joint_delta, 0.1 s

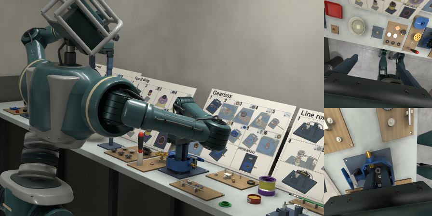R joints 72 36 -77 107 -103 96 -22, 427 -122 849, 0 1 -100, -100 -1 0, 16. L joints 144 62 -106 113 -54 109 -126, 330 276 1131, 0 0 -100, 0 -100 0, 110. Torso joints 329. Base. Camera -811 -1435 1416, 64 74 -20, 76 -64 5

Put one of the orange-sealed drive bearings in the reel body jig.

R495500497499495495499494
